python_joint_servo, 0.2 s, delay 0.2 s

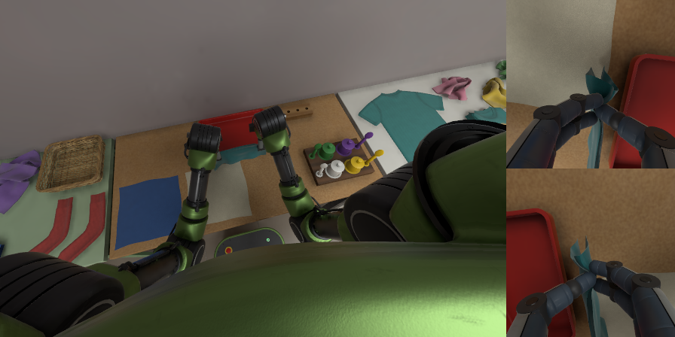R joints -13 2 128 -10 -91 -168, 478 -147 148, 0 0 -100, -100 3 0, 0, tips 0 -3 140, 12 7 145, -12 9 144. L joints -30 6 123 -19 -93 -157, 468 39 148, -1 0 -100, 100 1 -1, 0, tips 0 14 141, 12 5 143, -12 2 142. Torso joints 612. Base. Camera 91 -15 795, 40 -10 -91, -25 -97 0
right.servo_j([-0.229, 0.029, 2.242, -0.166, -1.590, -2.940])
right.gripper.move(0.000)
right.move_thumb(0.000, -0.003, 0.140)
right.move_index(0.012, 0.007, 0.145)
right.move_middle(-0.012, 0.009, 0.144)
left.servo_j([-0.523, 0.103, 2.151, -0.331, -1.629, -2.736])
left.gripper.move(0.000)
left.move_thumb(0.000, 0.014, 0.141)
left.move_index(0.012, 0.005, 0.143)
left.move_middle(-0.012, 0.002, 0.142)
torso.move(0.612)
base.move(0.000, 0.000, 0.000)

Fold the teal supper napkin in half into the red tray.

right.servo_j([-0.187, 0.111, 2.099, -0.164, -1.523, -2.938])
right.move_thumb(0.000, 0.014, 0.130)
right.move_index(0.012, -0.014, 0.134)
right.move_middle(-0.012, -0.008, 0.136)
left.servo_j([-0.487, 0.188, 1.996, -0.313, -1.552, -2.738])
left.move_thumb(0.000, -0.006, 0.131)
left.move_index(0.012, 0.022, 0.133)
left.move_middle(-0.012, 0.015, 0.134)
